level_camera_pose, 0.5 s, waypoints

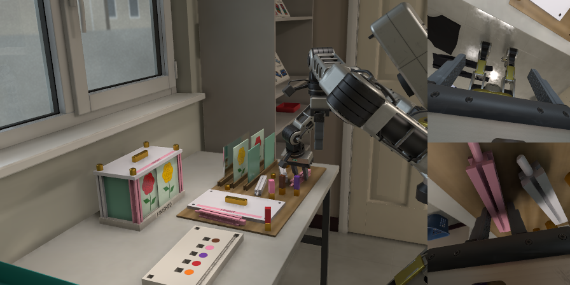R 320 600 1561, 24 91 35, -83 0 56, 29. L 269 313 1085, 0 100 0, 26 0 97, 110. Base. Camera 626, -1 28 96, 100 4 0
R580650640524591535417500556029 L567578521500600500526500597110 B500500500

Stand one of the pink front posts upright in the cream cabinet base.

R580647640524591535417500556000
